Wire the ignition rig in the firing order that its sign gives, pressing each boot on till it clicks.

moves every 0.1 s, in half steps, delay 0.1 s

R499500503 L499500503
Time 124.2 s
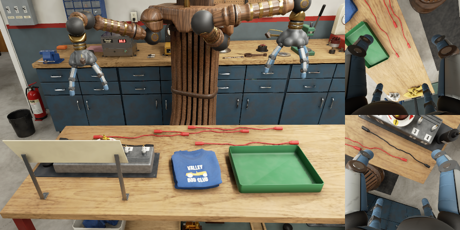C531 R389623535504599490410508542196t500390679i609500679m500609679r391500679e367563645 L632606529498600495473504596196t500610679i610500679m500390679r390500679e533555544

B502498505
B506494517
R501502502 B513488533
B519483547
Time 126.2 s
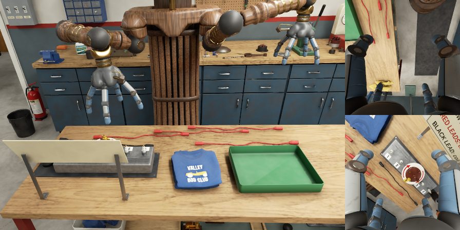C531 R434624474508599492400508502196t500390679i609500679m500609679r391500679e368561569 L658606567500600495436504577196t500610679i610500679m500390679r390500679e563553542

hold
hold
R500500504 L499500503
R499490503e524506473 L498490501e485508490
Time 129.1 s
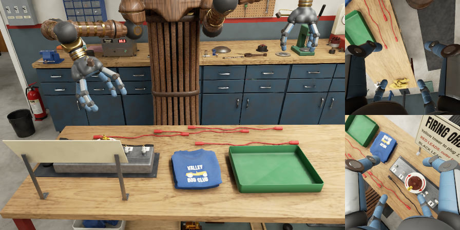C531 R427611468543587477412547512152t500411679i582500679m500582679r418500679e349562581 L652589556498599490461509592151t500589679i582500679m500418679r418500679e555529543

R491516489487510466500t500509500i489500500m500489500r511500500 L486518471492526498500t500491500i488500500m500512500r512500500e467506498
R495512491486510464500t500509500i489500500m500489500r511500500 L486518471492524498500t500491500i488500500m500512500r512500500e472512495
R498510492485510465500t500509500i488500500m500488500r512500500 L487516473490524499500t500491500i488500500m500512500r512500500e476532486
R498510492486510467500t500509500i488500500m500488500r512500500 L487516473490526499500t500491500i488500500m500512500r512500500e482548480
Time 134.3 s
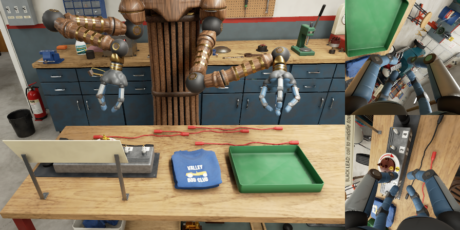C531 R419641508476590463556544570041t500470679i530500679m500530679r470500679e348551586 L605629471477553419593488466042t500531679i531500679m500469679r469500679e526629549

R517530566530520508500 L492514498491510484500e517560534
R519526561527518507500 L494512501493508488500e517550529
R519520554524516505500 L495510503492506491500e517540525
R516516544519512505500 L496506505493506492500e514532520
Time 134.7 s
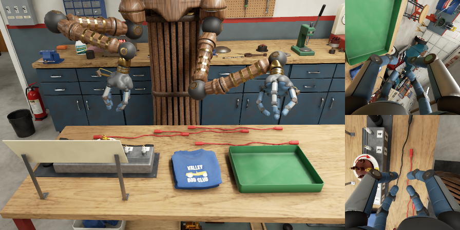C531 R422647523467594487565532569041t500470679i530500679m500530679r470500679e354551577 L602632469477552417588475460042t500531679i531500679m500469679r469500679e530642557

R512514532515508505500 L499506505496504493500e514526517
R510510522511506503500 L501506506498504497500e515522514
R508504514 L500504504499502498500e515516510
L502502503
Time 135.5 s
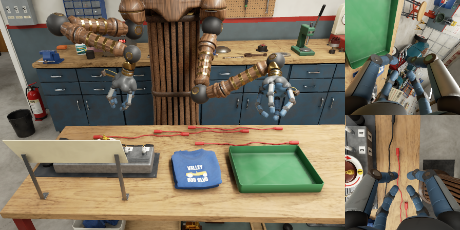C531 R424650531464593501569526568041t500470679i530500679m500530679r470500679e358553572 L600633470477550417585469457042t500531679i531500679m500469679r469500679e533650562

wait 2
R505502504 L505502504
L506502506
R505500504
hold
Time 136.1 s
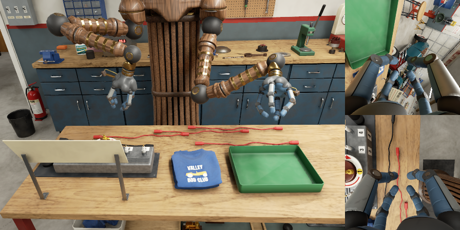C531 R425650531464593501569526568041t500470679i530500679m500530679r470500679e358553572 L601633470477550417585469457042t500531679i531500679m500469679r469500679e534650562

hold
L499502514505500497500e514514508
L496506530511500491500e528530521
L493510543520500486500e538542531
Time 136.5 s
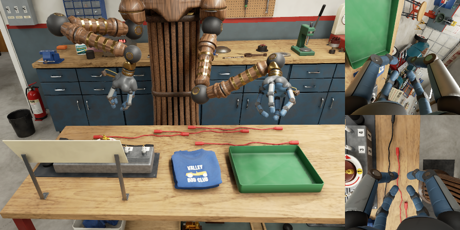C531 R425650531464593501569526568041t500470679i530500679m500530679r470500679e358553572 L601633471477551417585469457042t500531679i531500679m500469679r469500679e535651563

L491512549522500485500e546540531
L494510538516500488500e533526521
L499506522509502495500e518510508
L500502512505502497500e512502500
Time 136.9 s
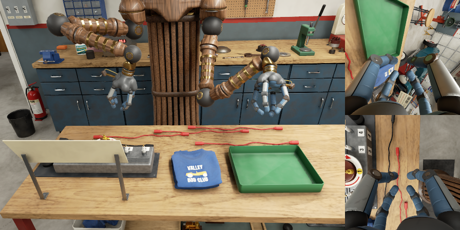C531 R425650532464593501569526568041t500470679i530500679m500530679r470500679e358553572 L599636480484564425581466453042t500531679i531500679m500469679r469500679e542660570

L500504512503500498500e509502499
L498504513503500498500e507502500
L500502512505500497500e507500500
L500502512505500497500e509500499
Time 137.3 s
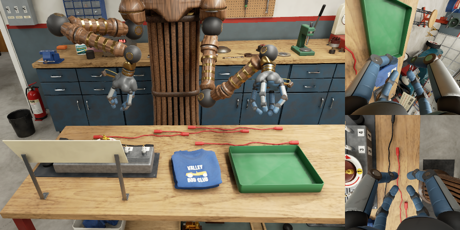C531 R425650531464593501569526568041t500470679i530500679m500530679r470500679e358553572 L598636482485567428580466452042t500531679i531500679m500469679r469500679e545662571

L501504513505500497500e509502499
L506494510502500496500e533508506
L513484506500500496500e571520519
L510492510502500496500e591528533
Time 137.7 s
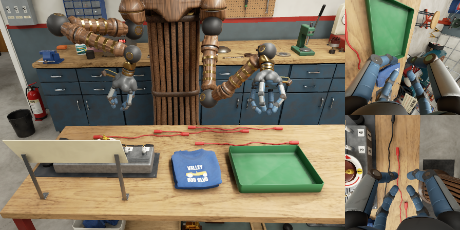C531 R425650531464593501569526568041t500470679i530500679m500530679r470500679e358553572 L598636484488570430579465450042t500531679i531500679m500469679r469500679e549663573

L499510514506500499500e588530544
L489518518507500500500e576526544
L491512517504502500500e568516535
L496506516503502498500e565508525
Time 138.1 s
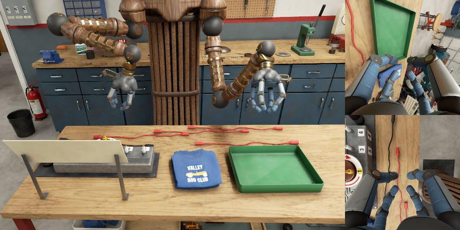C531 R425650531464593501569526568041t500470679i530500679m500530679r470500679e358553572 L598637486490574433579465450042t500531679i531500679m500469679r469500679e567670582

L498506517505502497500e563502521
L499502514505502497500e566496518
L499500514505500497500e570490518
L498506517505500497500e568490519
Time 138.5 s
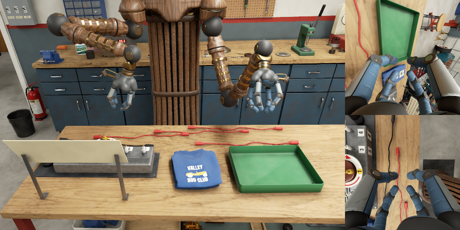C531 R425650531464593501569526568041t500470679i530500679m500530679r470500679e358553572 L597638489492577436577464447042t500531679i531500679m500469679r469500679e582672588

L497504515505502497500e564486514
L497502515505502497500e563480510
L498504517508500498500e564476512
L499506522510500497500e576470512
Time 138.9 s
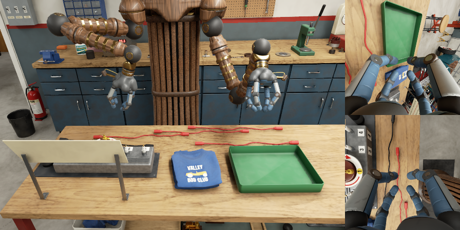C531 R425650531464593501569526568041t500470679i530500679m500530679r470500679e358553572 L596639492495580440576464446042t500531679i531500679m500469679r469500679e596670593

L496506525510502494500e589460514
L495508528514502492500e592452512
L495506528514500492500e586444506
L494506529514500492500e586436501
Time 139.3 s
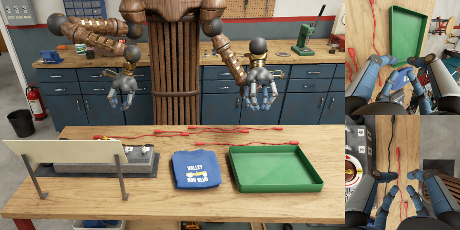C531 R425650531464593501569526568041t500470679i530500679m500530679r470500679e358553572 L595640497499584446574465443042t500531679i531500679m500469679r469500679e614663599

L490508535517502490500e596418498
L488510544521502488500e602396492
L488510548524500486500e594382483
L488510551526500485500e580374470
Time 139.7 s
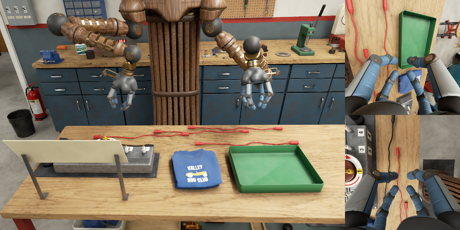C531 R425650531464593501569526568041t500470679i530500679m500530679r470500679e358553572 L593643505507590457571465439042t500531679i531500679m500469679r469500679e635648602

L484512553528500484500e566372462
L482512554529502483500e547370450
L482512557528502481500e529372442
L482512554527500482500e514386439
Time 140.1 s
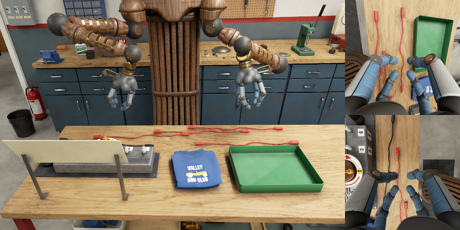C531 R425650531464593501569526568041t500470679i530500679m500530679r470500679e358553572 L591647517520595475567468433042t500531679i531500679m500469679r469500679e651621599

L483510547526500485500e497404435
L485506538521500488500e492420442
L487504530516500491500e486432448
L490502519510500494500e483450454
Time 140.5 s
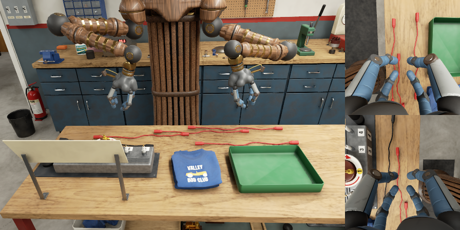C531 R425650531464593501569526568041t500470679i530500679m500530679r470500679e358553572 L589650529533594492564472428042t500531679i531500679m500469679r469500679e654600591

L494502513508500498500e484466463
Le488484475
L499500503
hold
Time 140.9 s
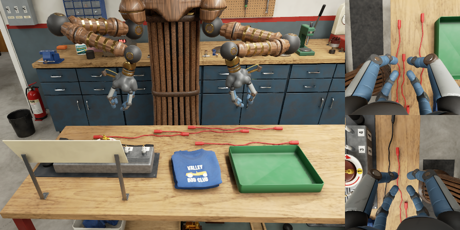C531 R425650531464593501569526568041t500470679i530500679m500530679r470500679e358553572 L588650532536593498563474427042t500531679i531500679m500469679r469500679e654591587

hold
L499500503
hold
L498500504
L497500502
hold
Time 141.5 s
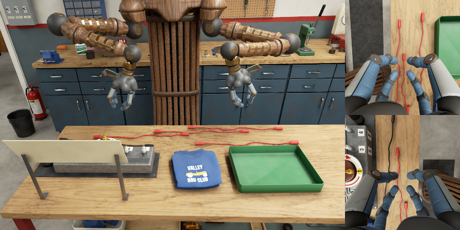C531 R425650531464593501569526568041t500470679i530500679m500530679r470500679e358553572 L587650532536593498563475427042t500531679i531500679m500469679r469500679e654591587

L499502503
hold
hold
R519510505501500502500t500505500i495500500m500495500r505500500 L497510502501500497500t500495500i495500500m500505500r505500500e487490473
R540522505t500510496i486500494m500486494r514500494 L497518502e482484469
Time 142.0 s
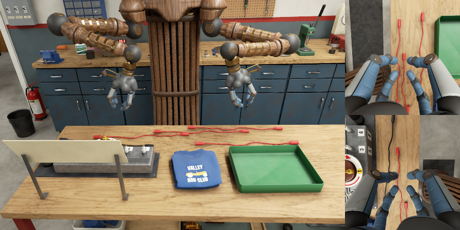C531 R425650531464593501569526568041t500470679i530500679m500530679r470500679e358553572 L587650532536593498563474427042t500531679i531500679m500469679r469500679e653592587

R561532506500500504500t500502500i498500500m500498500r502500500 L496524500500502496500t500499500i499500500m500501500r501500500e481484467
R577538506500500507500t500507497i490500496m500490496r510500496 L496524500500502496500t500491496i487500494m500513494r513500494e481482467
R590544508500500507500t500516491i478500487m500478487r522500487 L494532501500500496500t500499500i499500500m500501500r501500500e479478464
R596548510500500507500t500502499i497500499m500497499r503500499 L491538501500500496500t500494498i490500496m500510496r510500496e472470456
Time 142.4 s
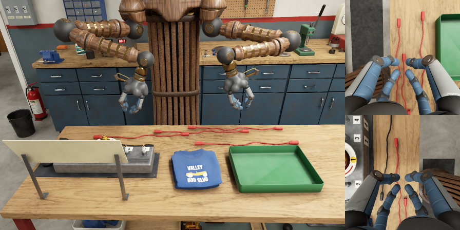C531 R439657532460592502568528568021t500479676i520500676m500519676r481500676e369558561 L586656531539592498562472426025t500523677i522500676m500478676r478500676e652587584

R596550510500500507500t500491505i511500506m500511506r489500506 L489542502499500494500t500489494i483500491m500517491r517500491e470468452
R597550509500500507500t500489506 L491542501499500494500t500503501i504500502m500496502r496500502
R597550509500500507500 L488544500499500494500e460472447
R596550510500500507500 L488548500500500493500t500509505e454460439
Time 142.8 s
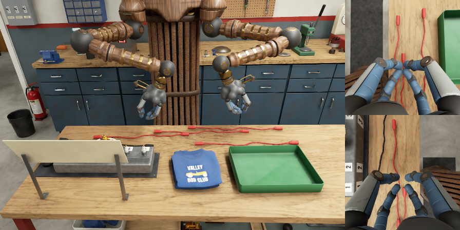C531 R461668533454589502566532568029t500475679i524500678m500524678r476500678e392568545 L584665531544590498560469426018t500520676i517500675m500483675r483500675e648581577

R584544510500500507500 L488548500500502493500e453472442
R574538508500500504500m500501500r499500500 L487548501500502493500e456490447
R560530507499500503500 L491536501499500494500e458504455
R544526509 L492530502500500496500e473518469
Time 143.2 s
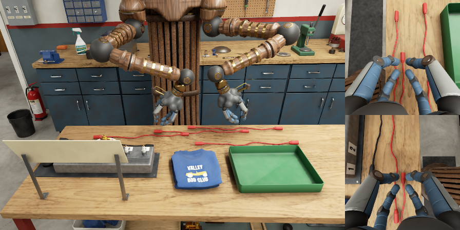C531 R478677534449586503564535568031t500474679i525500679m500525679r475500679e415577538 L582675530549587498557465426032t500526679i525500678m500475678r475500678e640573567

R531516505498500501500 L492524502
R520510502 L492522502499500498500
R509506504 L495514503
L497504502499500498500
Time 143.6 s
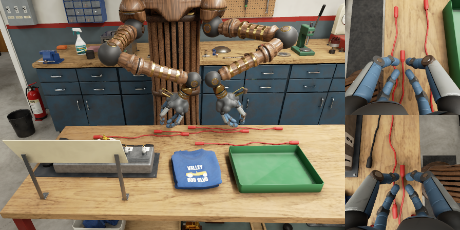C531 R485680534448585503564537568032t500474679i525500679m500526679r474500679e424581536 L581680530551586498557464426032t500526679i525500678m500475679r475500679e636576564

hold
L499500503
hold
hold
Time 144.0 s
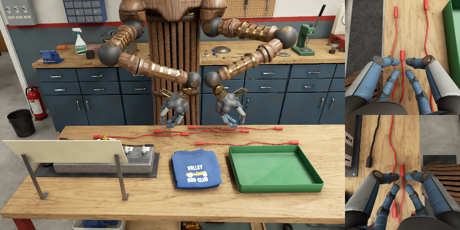C531 R484680535449586503564536568032t500474679i525500679m500526679r474500679e424582536 L581680530552586497557463426032t500526679i525500679m500475679r475500679e636577563

hold
R497502502
hold
hold
hold
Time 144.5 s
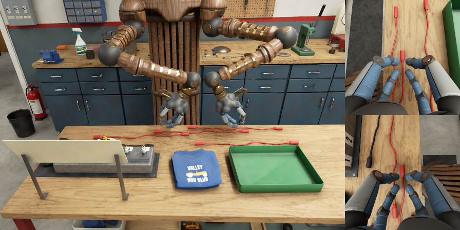C531 R484680534449586503564536568032t500474679i525500679m500526679r474500679e423582536 L581680530552586497557463426032t500526679i525500679m500475679r475500679e636577563

R493508504499500503500 L506508503501500497500
R484516504501500506500 L515516503500500496500
R477524504501500509500 L523524500499500491500
R473530502501498509500 L528530500498498489500
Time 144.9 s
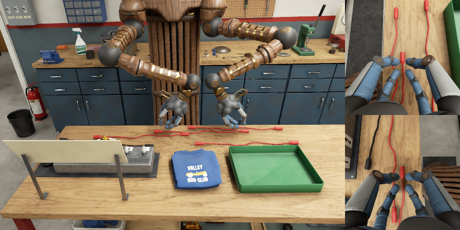C531 R482682535446584503563538568032t500474679i525500679m500526679r474500679e423583536 L584682530554584497556462426032t500526679i525500679m500475679r475500679e636577563

R476534502501498509500e507522500 L526532501499498491500
R479534503500500507500e512520500 L520534502499500494500
R486532503 L513532502
R493526504 L506526503499500498500
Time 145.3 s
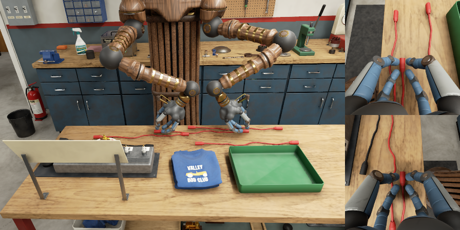C531 R477689535441581503560541568032t500474679i525500679m500526679r474500679e425586536 L589690530559581498554459427032t500526679i525500679m500475679r475500679e635581563

R498516504 L502516503
L499506503500500500500
hold
hold
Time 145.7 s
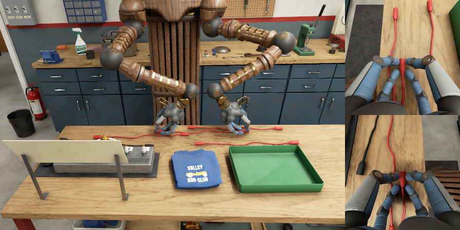C531 R476692535441581502560541568032t500474679i525500679m500526679r475499678e425588536 L590692530559581498554459427032t500526679i525500679m500475678r475500679e635583563

Rr499501501 L501502502
L504502502m500499501
hold
Rr498502501 Lm500499501
hold
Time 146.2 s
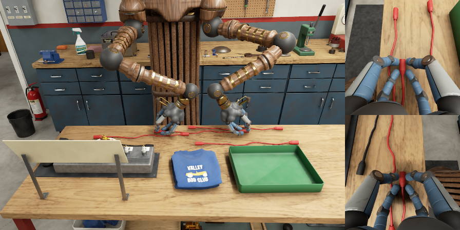C531 R476692535441581502560541568032t500474679i525500679m500525679r475499679e424588537 L590692530559581498554459427032t500526679i525500679m500475679r475500679e635583563

hold
Lm500498500r511500499
Lm500510500r515500495
Lm500513497r516500494
Lr519499489
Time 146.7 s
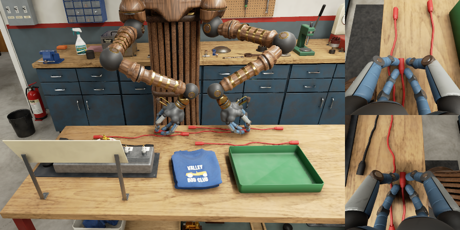C531 R476692535441581502560542568032t500474679i525500679m500525679r475500679e424588537 L590692530559581498554459427030t500526679i525500679m502477680r483502677e635583563

Lr520496487
Lr519491487
Rr497502500 Lm495509496r519488486
Li497501499r518487486
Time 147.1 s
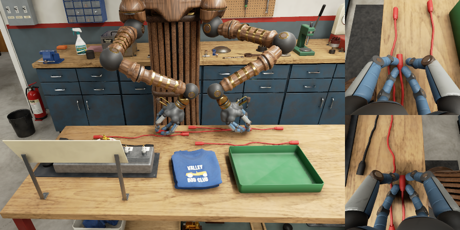C531 R476692535441581502560542568032t500474679i525500679m500526679r475500679e424588536 L590692530559581498554459427028t500526679i528500680m505479680r496502670e635583563

Li494500498r517488487
hold
Lr508512497
Rr497503502 L499500503r509514497
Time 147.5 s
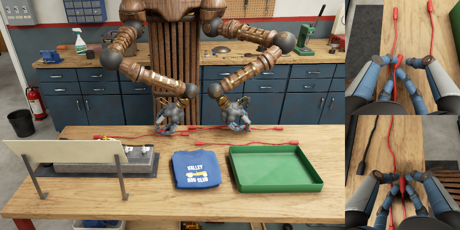C531 R476692535441581502560541568032t500474679i525500679m500526679r475500678e424588537 L590692530559581498554458427026t500526679i531501681m501481680r504492665e635583563

Lr510514497
Lm500504498r512511492
Li494499498m503503499r502501497
Li501500500m501490500r482494512
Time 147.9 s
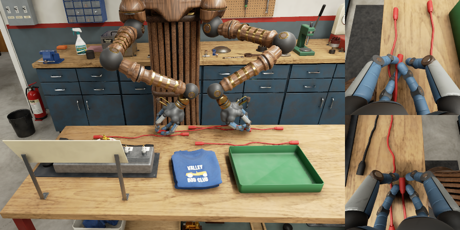C531 R476692535441581502560542568032t500474679i525500679m500526679r474500679e424588537 L590692530559581498554458427021t500526679i529502681m497485677r514510661e635583563

Lr488491507
Lm501490500r487494506
Lm501490499r489496503
Li499500500m500496500r486498506
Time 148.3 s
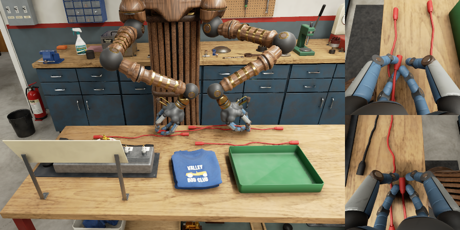C531 R476692535441581502560542568032t500474679i525500679m500526679r474500679e424588537 L590692530559581498554458427030t500526679i530502681m498477677r500501669e635583563

Lm499499501r484500507
Lr484500507
Rm499500501 Lr487501505
hold
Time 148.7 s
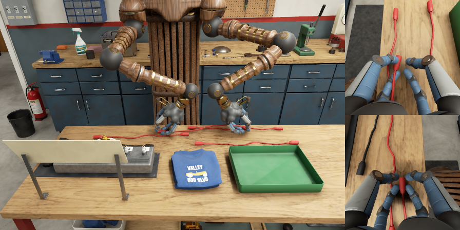C531 R476692535441581502560542568032t500474679i525500679m500526679r474500679e424588536 L590692530559581498554459427032t500526679i530502681m498475677r481500677e635583563

Lr496500501
Rm499500500
Rr497503501
hold
L498492501
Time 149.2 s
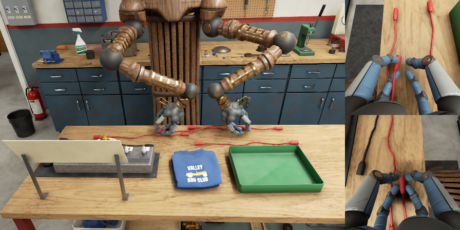C531 R476692535441581502560542568032t500474679i525500679m500526679r474500679e424588537 L590692530559581498554459427032t500526679i530502681m498475677r475500679e635583563

L497472502
L484458504500500504500
L465460504501500509500e489486488
L458470503500500512500e481492483
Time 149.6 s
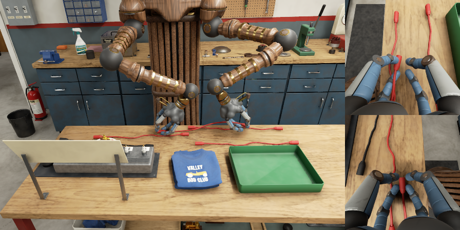C531 R476692535441581502560542568032t500474679i525500679m500526679r474500679e424588537 L588686530557582498555460427032t500526679i530502681m497475677r475500679e636580564

Rr497504501 L463478503501500509500e484498484
L476486502501498506500e489506488
L488494502e489508488
Rm498500499 Lm501500501e490514490
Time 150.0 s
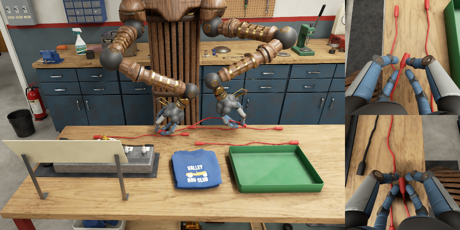C531 R476692535441581502560542568032t500474679i525500679m501526679r474500679e424588537 L581681530552586498558464427032t500526679i530502681m497475677r475500679e636577563

hold
Lm501501500
hold
Rr497503501
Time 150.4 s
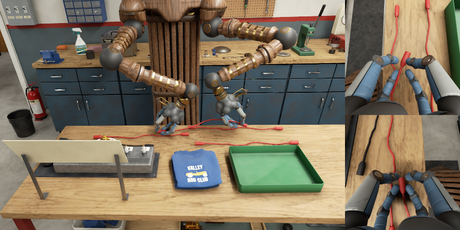C531 R476692535441581502560542568032t500474679i525500679m500526678r474500679e424588536 L581681530552586499558464427032t500526679i529502681m499474678r475500679e636577563

hold
Rm498499500
L501502502500504500500
L503504501499510498500
Rm499499500 L505508501498516497500
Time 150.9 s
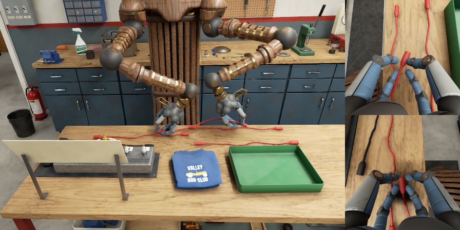C531 R476692535441581502560542568032t500474679i525500679m500526679r474500679e424588536 L581682530552586498557464426032t500526679i529502681m499475678r475500679e636577563

L509512499497522495500
Rr497502502 L513516499499528494500
L516516500499532494500
L516518500497532495500
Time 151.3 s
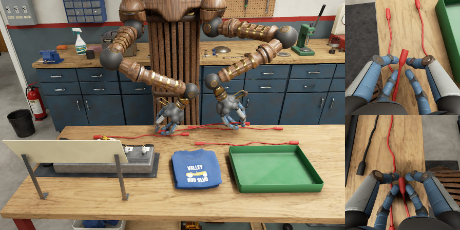C531 R476692535441581502560542568032t500474679i525500679m500526679r474500679e424588536 L584684529554584489543461418032t500526679i529502681m499475678r475500679e636576563

L516524500497530495500m501500501
L513528499497524495500
Rr497503501 L509530499498512497500
L504526500
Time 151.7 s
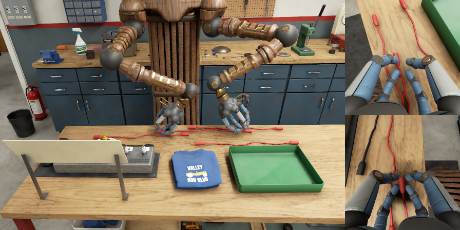C531 R476692535441581502560542568032t500474679i525500679m500526679r474500679e424588536 L587689528553581475523458412032t500526679i529502681m499475679r475500679e637575564

hold
L499506503m500499501
hold
hold
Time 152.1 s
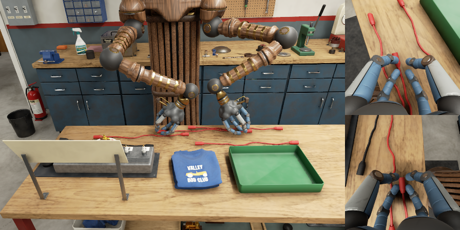C531 R476692535441581502560542568032t500474679i525500679m500526679r474500679e424588537 L588692528553581474521458412029t500526679i529502681m500477677r475500679e636577564

hold
hold
L508502498500508500500
Rr497503500 L513502495500516500500
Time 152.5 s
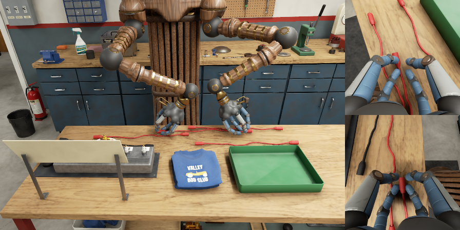C531 R476692535441581502560542568032t500474679i525500679m500526679r474500679e424588537 L588692528553581474521458412029t500526679i529502681m500478677r475500679e636577564

L510502497500512500500
hold
Rr497503501
hold
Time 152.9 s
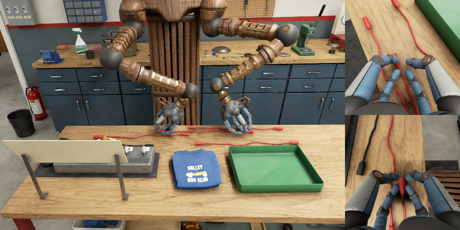C531 R476692535441581502560542568032t500474679i525500679m500526679r474500678e424588537 L589692526551581471514459410029t500526679i529502681m499478677r475500679e638574565

hold
Lm501510500r510500500
Lm501514495r516500494
Rr497503502 Lm501516493r518500492
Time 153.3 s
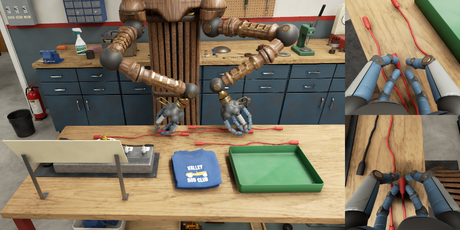C531 R476692535441581502560542568032t500474679i525500679m500526679r474500678e424588537 L589692526551581471514459410027t500526679i529502681m499480678r477500679e638574565

Lm500517490r519500489
Lm499516491r517499491
Rm500499500 Lm497516491r516497491
Rr497503501 Lr515495491
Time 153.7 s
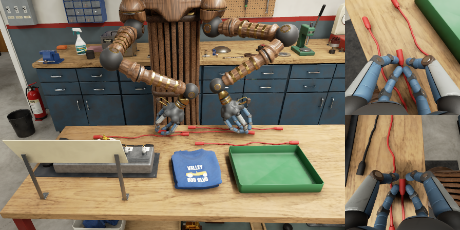C531 R476692535441581502560542568032t500474679i525500679m500526679r474500679e424588536 L589692526551581471515459410014t500526679i529502681m505493673r491505674e638574565

Rm500499500 Lr514494491
Rm500499500
Rm499500500
Rm499500500
hold
